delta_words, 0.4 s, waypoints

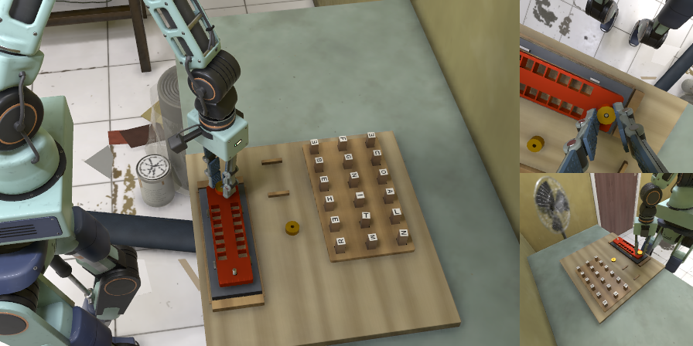R -77 1080 841, 0 100 0, -75 0 66, 25. Base. Camera 1162, 0 78 62, 100 0 0

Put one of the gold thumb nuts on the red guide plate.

R down 1 cw 45 open 10 B500500500
